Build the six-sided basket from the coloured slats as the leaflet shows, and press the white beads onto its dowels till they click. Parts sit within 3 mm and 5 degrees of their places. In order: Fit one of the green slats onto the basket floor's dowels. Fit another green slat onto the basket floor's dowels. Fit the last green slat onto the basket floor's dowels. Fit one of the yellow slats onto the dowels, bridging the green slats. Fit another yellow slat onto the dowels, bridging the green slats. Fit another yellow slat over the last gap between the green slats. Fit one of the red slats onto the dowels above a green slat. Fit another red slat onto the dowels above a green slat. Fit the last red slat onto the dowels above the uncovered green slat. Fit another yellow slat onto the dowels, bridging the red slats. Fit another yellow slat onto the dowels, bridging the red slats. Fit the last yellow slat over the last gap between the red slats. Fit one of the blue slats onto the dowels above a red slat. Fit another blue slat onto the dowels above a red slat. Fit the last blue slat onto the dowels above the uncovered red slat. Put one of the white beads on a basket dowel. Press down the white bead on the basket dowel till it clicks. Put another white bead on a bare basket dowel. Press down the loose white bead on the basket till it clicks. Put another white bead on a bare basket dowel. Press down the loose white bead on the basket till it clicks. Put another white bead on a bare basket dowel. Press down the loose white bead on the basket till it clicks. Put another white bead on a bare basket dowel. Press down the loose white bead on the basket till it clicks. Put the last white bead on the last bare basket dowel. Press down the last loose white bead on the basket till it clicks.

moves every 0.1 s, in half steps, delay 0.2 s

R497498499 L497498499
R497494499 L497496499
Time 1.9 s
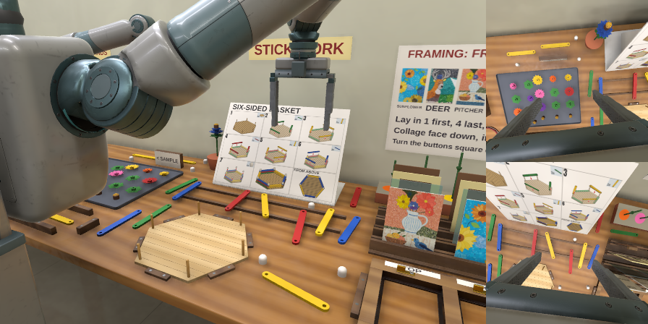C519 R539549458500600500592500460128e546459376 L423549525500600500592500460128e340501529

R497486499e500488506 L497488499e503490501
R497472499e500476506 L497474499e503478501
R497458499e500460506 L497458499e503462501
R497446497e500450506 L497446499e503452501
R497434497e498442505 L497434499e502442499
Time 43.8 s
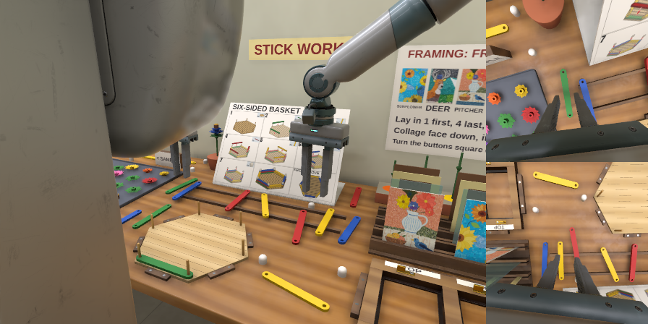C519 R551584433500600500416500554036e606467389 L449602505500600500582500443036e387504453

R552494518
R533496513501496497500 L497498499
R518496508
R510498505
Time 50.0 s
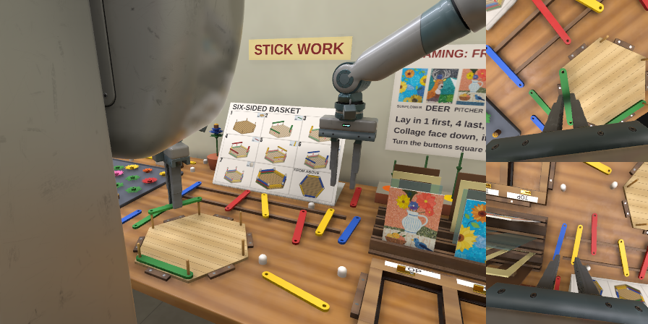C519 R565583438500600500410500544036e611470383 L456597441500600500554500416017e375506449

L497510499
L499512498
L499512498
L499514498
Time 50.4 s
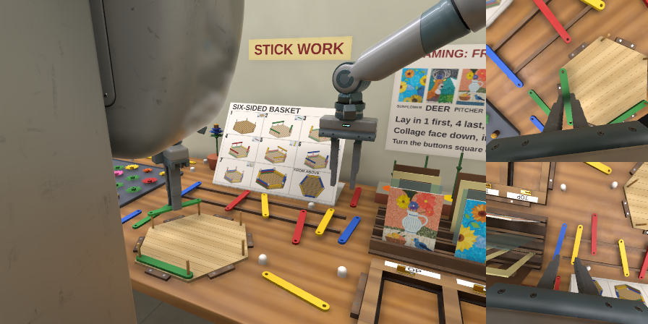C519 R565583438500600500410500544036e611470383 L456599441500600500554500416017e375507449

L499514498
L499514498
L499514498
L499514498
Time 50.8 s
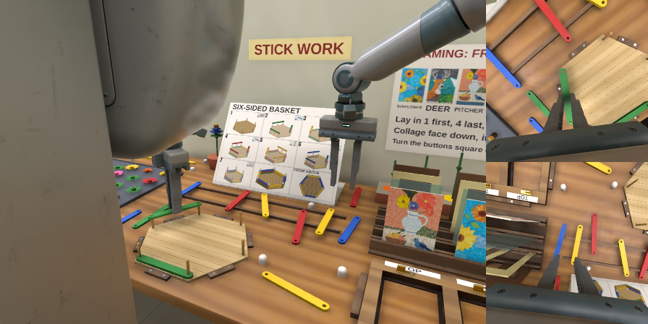C519 R565583438500600500410500544036e611470383 L456602441500600500554500416017e375508448

L499514498
L500514500
L498512501
L497512499
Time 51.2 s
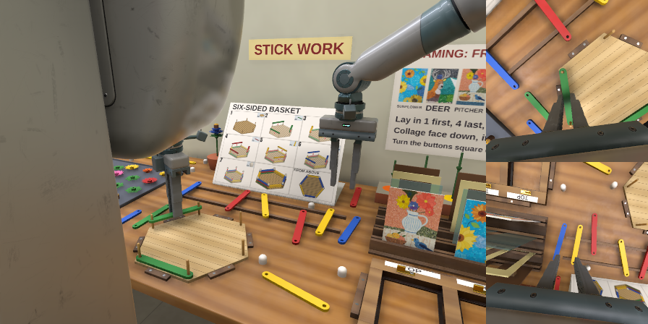C519 R565583438500600500410500544036e611470383 L456604441500600500554500416017e376510448

L499514498
L499514498
L499514498
L499512498
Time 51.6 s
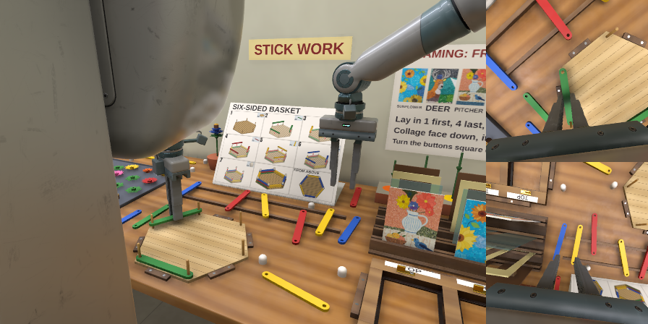C519 R565583438500600500410500544036e611470383 L456606441500600500554500416017e376511447

L499510498
hold
hold
hold
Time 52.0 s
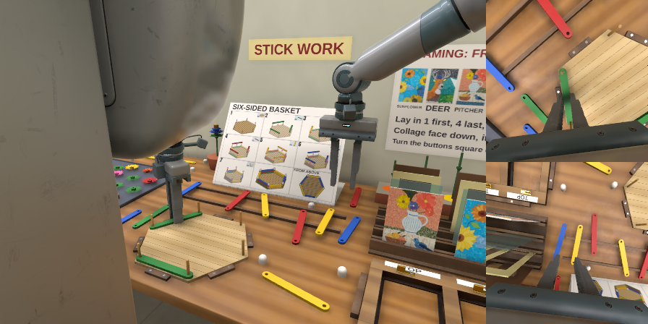C519 R565583438500600500410500544036e611470383 L456609441500600500554500416017e376512447

L499500498500500500511
hold
hold
hold
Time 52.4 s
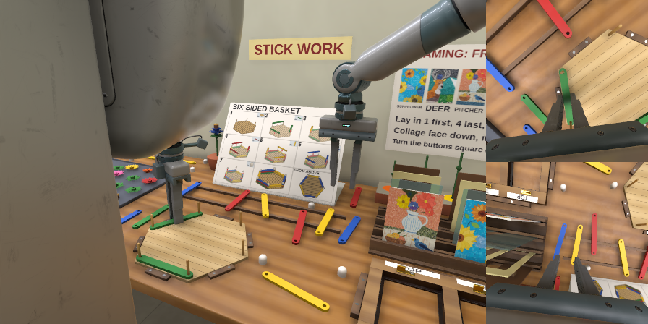C519 R565583438500600500410500544036e611470383 L456609441500600500554500416028e376512447

L497488499
L497470499
L498448501e498468512
L500432500e495458515
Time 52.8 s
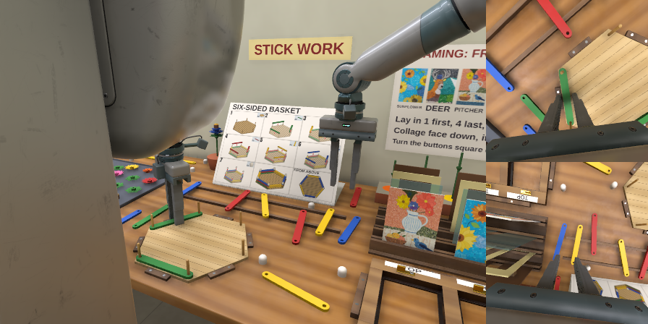C519 R565583438500600500410500544036e611470383 L456607441500600500554500416028e376512447

L489438504500492500500
L469464514500478500500
L446490526500458500500
L428508535500440500500
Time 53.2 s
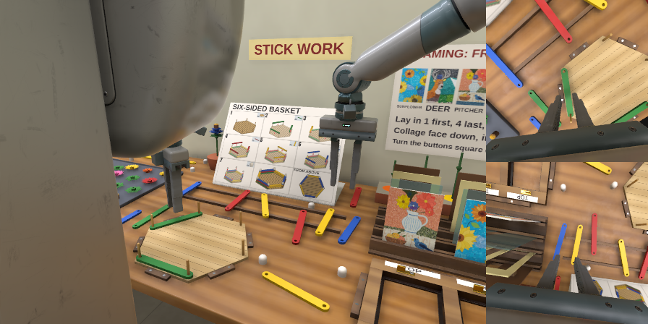C519 R565583438500600500410500544036e611470383 L455598442500600500557500418028e373506449

L423512539500432500500
L428512537500436500500
L441510530500452500500
L455508522501470502500
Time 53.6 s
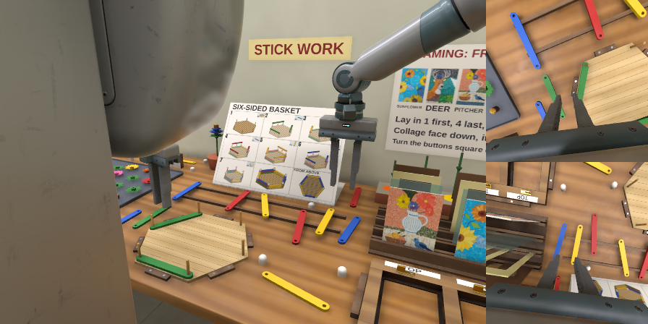C519 R565583438500600500410500544036e611470383 L442600449500600500584500445028e362506444

L469508514501484502508
L484508508
L494506502502498499500
hold
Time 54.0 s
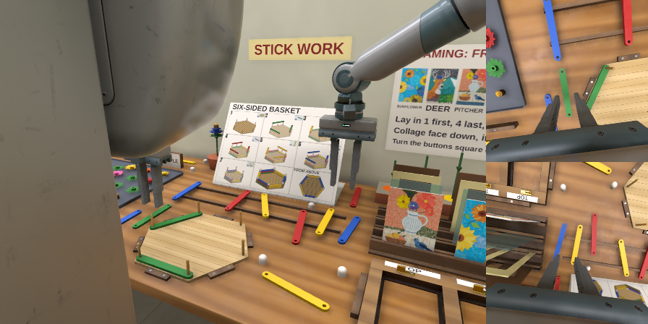C519 R565583438500600500410500544036e611470383 L437601451500600500589500454036e358506441

hold
hold
hold
hold
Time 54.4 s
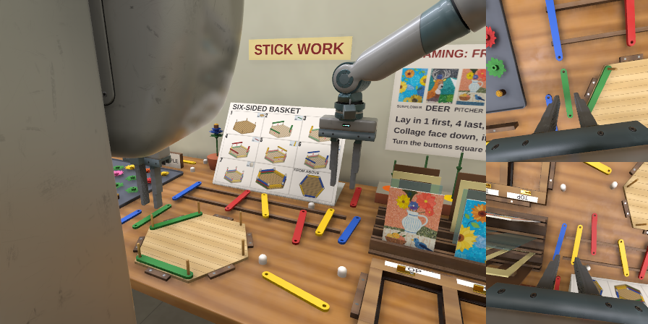C519 R565583438500600500410500544036e611470383 L437602451500600500589500454036e357507441

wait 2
L499516498500500500491e508502503
L499532498
L499544498
L497546499
L499534498
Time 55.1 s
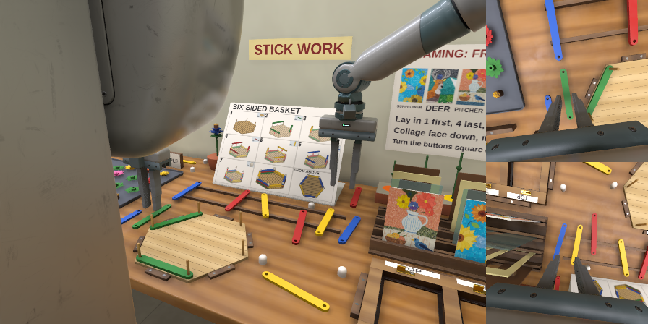C519 R565583438500600500410500544036e611470383 L437606451500600500589500454027e358508441

L499520498
hold
hold
hold
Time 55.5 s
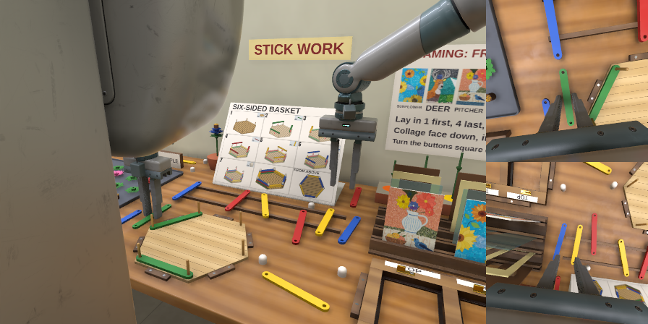C519 R565583438500600500410500544036e611470383 L437611451500600500589500454027e359510440

L499498498500500500473
hold
hold
hold
hold
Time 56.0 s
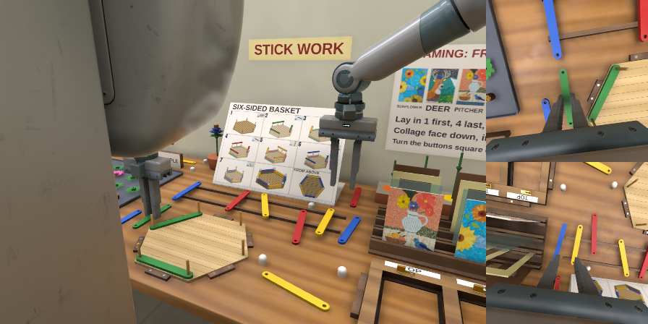C519 R565583438500600500410500544036e611470383 L437611451500600500589500454017e359510440

hold
L499476498
L499454498
L503422497
L512406493500498500500
L541410478500492500500e523468525
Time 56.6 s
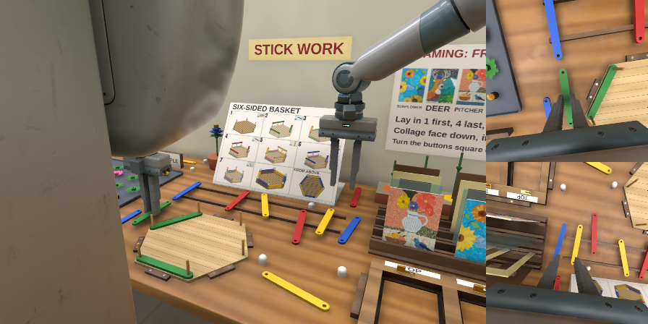C519 R565583438500600500410500544036e611470383 L437603451500600501589500454017e358508441

L573428461498484501500e556490534
L608452440498474501500e598514541
L633470428498466501500e625536539
L645486421500462500500e644548533
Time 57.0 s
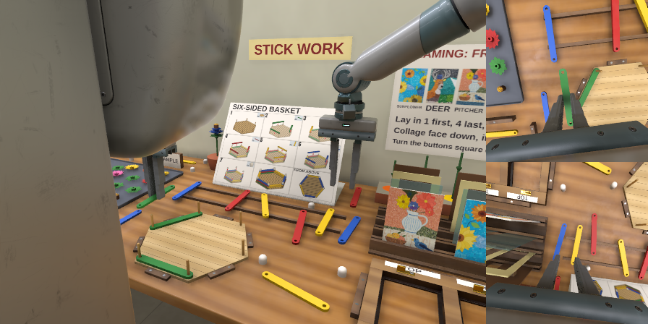C519 R565583438501600500410501544036e611470383 L447592446500600500592500461017e364505445

L649494420500460500500e653554523
L651498419502460499500e658556513
L649498420501462497500e660554502
L642502423501464497500e653552491
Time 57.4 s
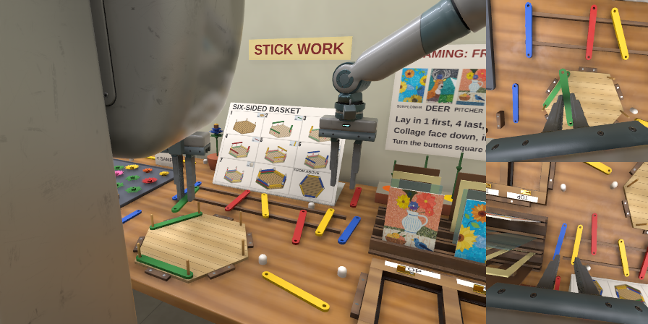C519 R565583438500600500410500544036e611470383 L470591434499600500598501481017e388513450

L629506430499466498500e639546482
L608512440499474498500
L584518452499482498500
L556522467
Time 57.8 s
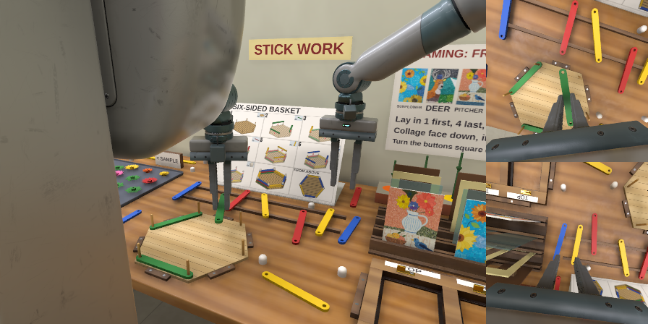C519 R565583438500600500410500544036e611470383 L494592422499600500600501502017e412521448

L531526481
L513522490
L503518497
hold
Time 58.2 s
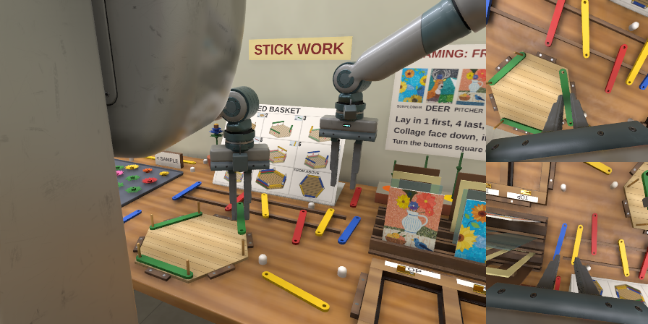C519 R565583438500600500410500544036e611470383 L500596418500600500600500505017e419525445

L499504498
hold
hold
hold
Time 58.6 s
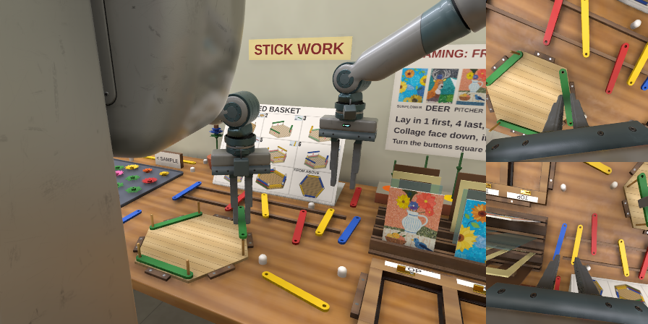C519 R565583438500600500410500544036e611470383 L500597418500600500600500504017e420526444

hold
hold
L497498499
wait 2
L497500499
L497502499
L497504499
L497506499
L497508499
L497510499
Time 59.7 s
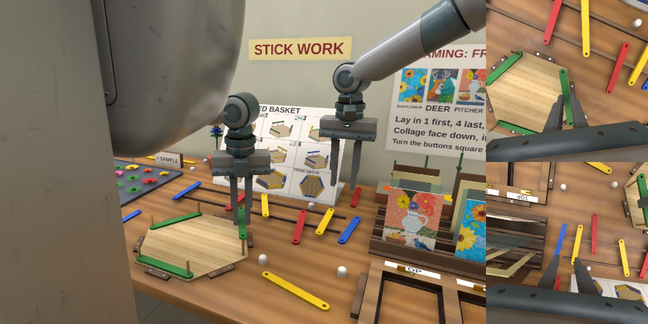C519 R565583438500600500410500544036e611470383 L500598418500600500600500504017e419526444

L497512499
L497512499
L497514499
L497514499
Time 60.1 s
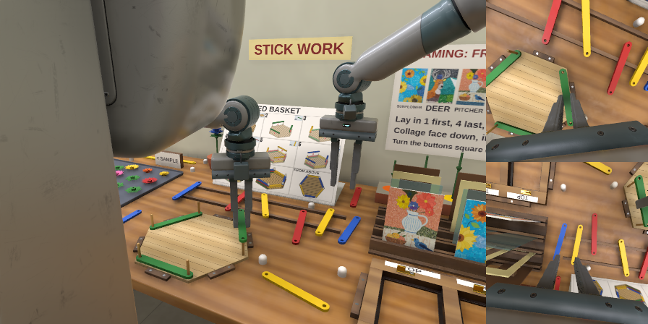C519 R565583438500600500410500544036e611470383 L500601418500600500600500504017e419527444

L497514499
L497514499
L499514498
L499514498
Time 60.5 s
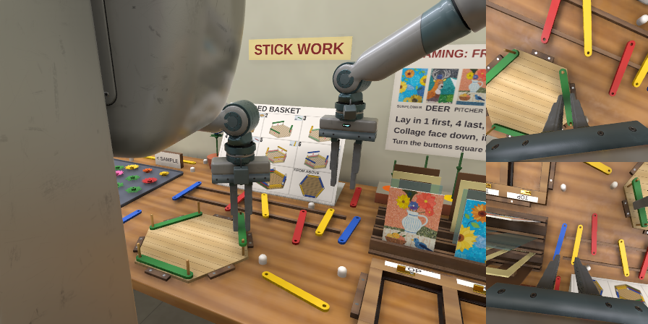C519 R565583438500600500410500544036e611470383 L500603418500600500600500504017e419528443

L499512498
L497512499
L497512499
L497514499
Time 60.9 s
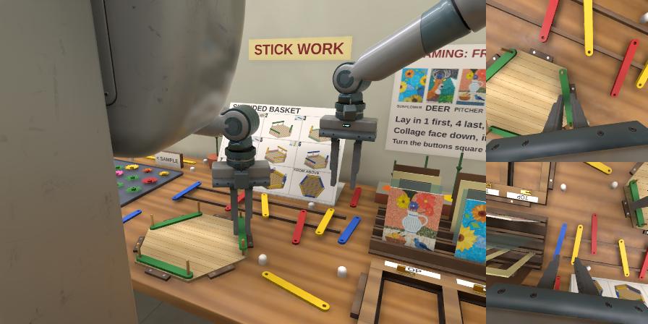C519 R565583438500600500410500544036e611470383 L500605418500600500600500504017e419529442

L497514499
L497514499
L497514499e504500500
Le504498500
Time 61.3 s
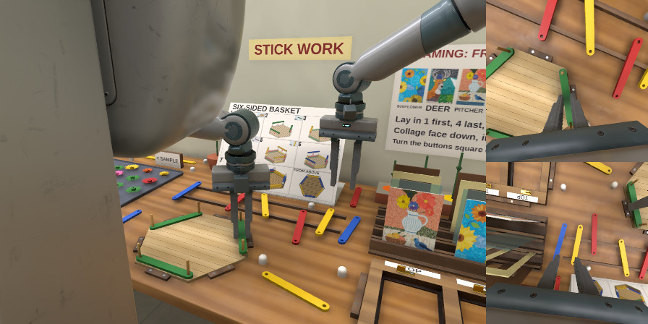C519 R565583438500600500410500544036e611470383 L500608418500600500600500504017e419531441

hold
hold
L497500497500500500500
hold
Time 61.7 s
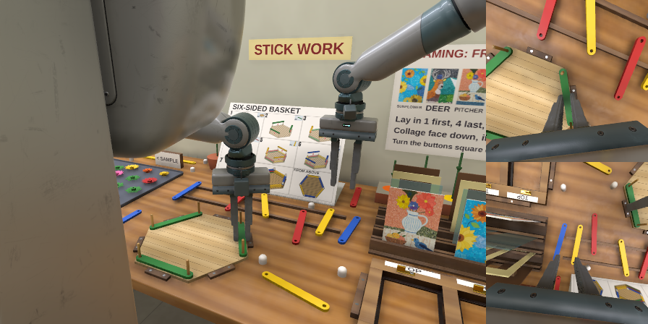C519 R565583438500600500410500544036e611470383 L500609418500600500600500504017e419530441

hold
R513496506 L499500498500500500511
R526496511 L499496498
R541496516 L499476498
R544498519 L500452500500500500508
R538498515 L500424504
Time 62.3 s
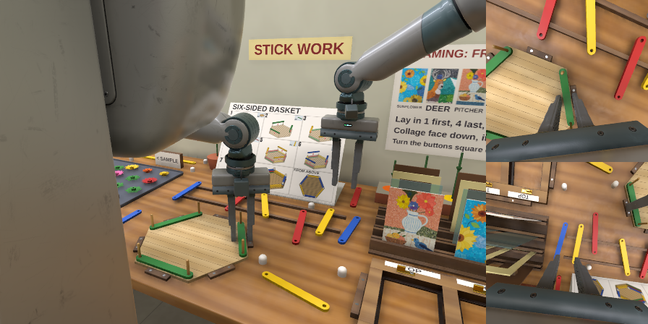C519 R568583439500600500410500544036e611470382 L500609418500600500600500504028e419530442

R530498512 L504410516
R520498507 L516416547500502500500
R513498506500500500500 L532436586500504500500e521442531
L547460624500506500500e530442527
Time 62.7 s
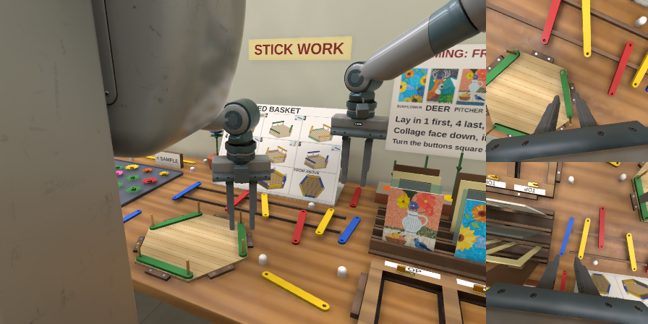C519 R574583442500600500410500544036e612470381 L501598420500600500600500504036e420524445

R503498501 L555478646500508500500e539446521
L557494650500508500500e547458511
L554506642502508499492e551470504
L545520620502506499500e552482497
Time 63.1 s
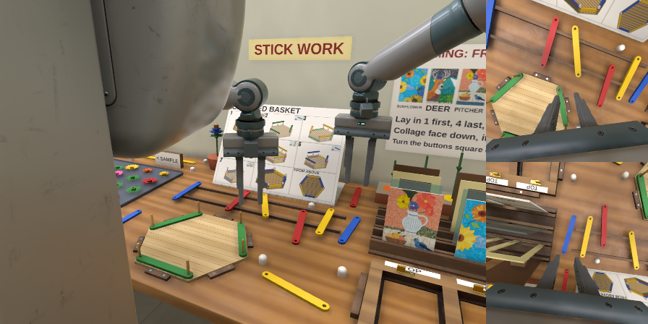C519 R576583443500600500410500544036e612471381 L508591439499600500600501501036e425516449

L533530595502506499500
L520534563
L512534536504502499508
L504530516
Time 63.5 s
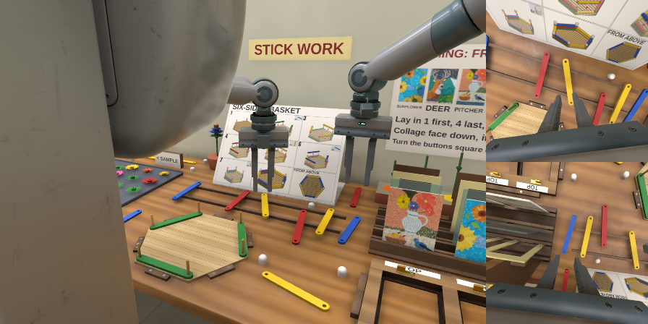C519 R576583443500600500410500544036e612471380 L516594458499600499600501497028e433513448

L500522506
L498512501
hold
hold
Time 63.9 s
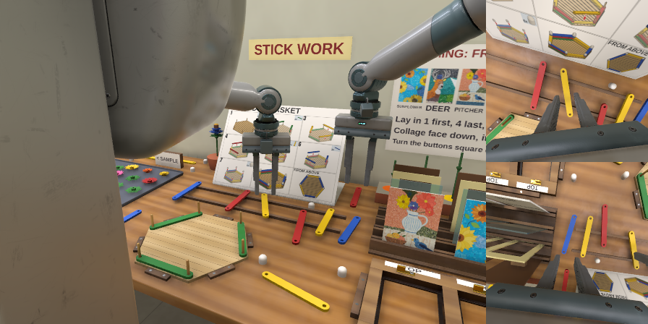C519 R576583443500600500410500544036e612471380 L517599462500600500600500497036e435515447

hold
hold
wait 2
L497514499499500498491
L497532499
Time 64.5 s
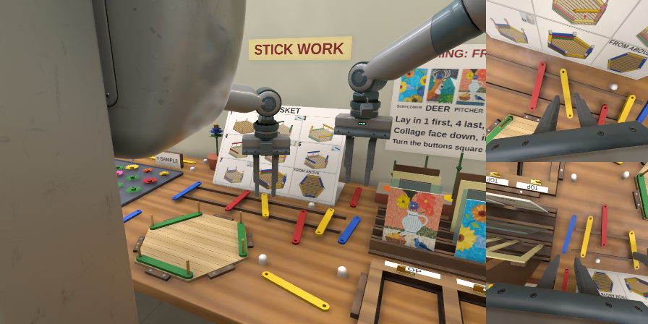C519 R576583443500600500410500544036e612471380 L517600462500600501600500497036e435516447

L497544499
L497546499500500500500
L497532499
hold
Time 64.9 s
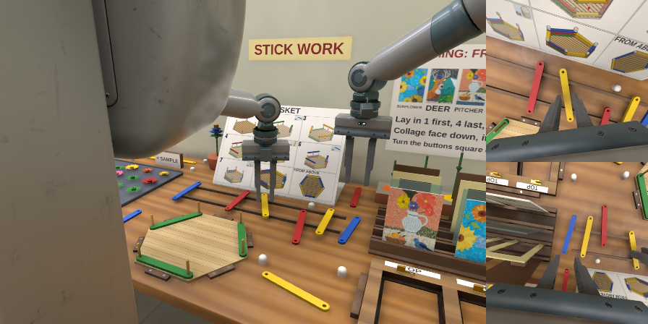C519 R576583443500600500410500544036e612471380 L517606462500600500600500497027e435519445

L497506497
L497500499
L497498499500500500473
hold
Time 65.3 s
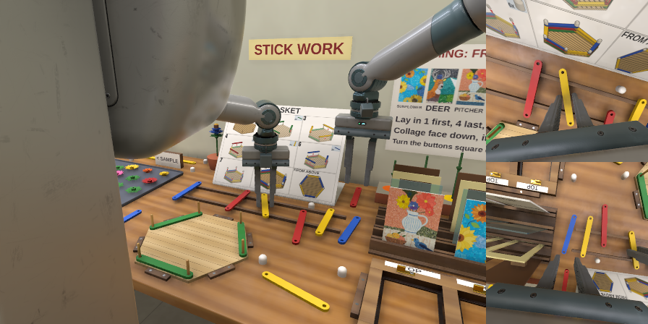C519 R576583443500600500410500544036e612471380 L517608461500600500600500497027e436520444

hold
hold
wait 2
L497474497
L494448491500504500500
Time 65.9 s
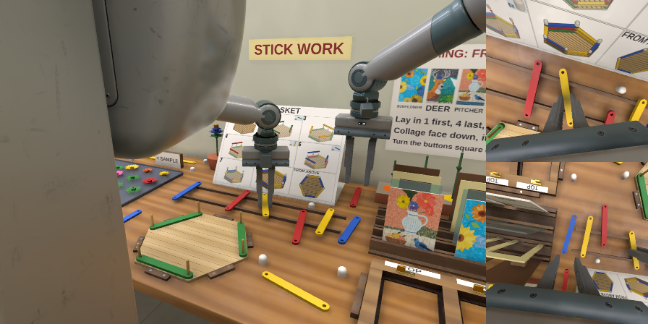C519 R576583443500600500410500544036e612471380 L517608462500600500600500497017e436520444

L486420469500516500500e473462525
L471408438500530500500e460458531
L453418396500548500500e447466529
L438440365498560501500e442482521
